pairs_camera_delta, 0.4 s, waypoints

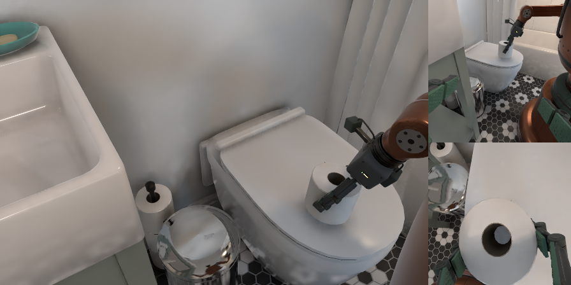R 268 109 822, -28 49 82, 64 -54 54, 92. L -128 295 353, 55 -22 81, 74 57 -35, 138. Camera 1194, -4 -73 -69

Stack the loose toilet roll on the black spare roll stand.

R: position x=-151 y=-26 z=+40 rotation rx=-0.3 ry=-2.7 rz=-2.6 grip=-2 | L: position x=+0 y=+0 z=+0
